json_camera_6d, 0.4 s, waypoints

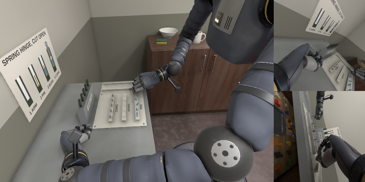R -13 6 816, -74 45 49, -50 11 -86, 0, tips 18 39 106, 19 53 108, 6 44 68, -10 41 60, -22 40 55. L -170 127 576, 32 -24 91, 94 17 -29, 0, tips 14 -39 123, 22 -48 125, 4 -49 125, -12 -51 122, -28 -53 110. Base. Camera 499, -3 -81 -58
{"right": {"position": [-0.013, 0.006, 0.816], "rotation": [0.443, 0.885, -0.145, -0.502, 0.111, -0.858], "gripper": 0.000, "thumb": [0.018, 0.039, 0.106], "index": [0.019, 0.053, 0.108], "middle": [0.006, 0.044, 0.068], "ring": [-0.010, 0.041, 0.060], "little": [-0.022, 0.040, 0.055]}, "left": {"position": [-0.170, 0.127, 0.576], "rotation": [0.083, -0.955, -0.283, 0.943, 0.167, -0.288], "gripper": 0.000, "thumb": [0.014, -0.039, 0.123], "index": [0.022, -0.048, 0.125], "middle": [0.004, -0.049, 0.125], "ring": [-0.012, -0.051, 0.122], "little": [-0.028, -0.053, 0.110]}, "base": [0.000, 0.000, 0.000]}

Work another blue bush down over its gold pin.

{"right": {"position": [-0.014, 0.006, 0.813], "rotation": [0.428, 0.903, 0.043, -0.310, 0.192, -0.931], "gripper": 0.000, "thumb": [0.018, 0.042, 0.105], "index": [0.020, 0.050, 0.106], "middle": [0.006, 0.044, 0.068], "ring": [-0.010, 0.041, 0.060], "little": [-0.021, 0.040, 0.054]}, "left": {"position": [-0.170, 0.127, 0.577], "rotation": [0.081, -0.956, -0.283, 0.944, 0.165, -0.284], "gripper": 0.000, "thumb": [0.014, -0.042, 0.123], "index": [0.022, -0.051, 0.125], "middle": [0.004, -0.049, 0.124], "ring": [-0.012, -0.051, 0.122], "little": [-0.027, -0.054, 0.110]}, "base": [0.000, 0.000, 0.000]}
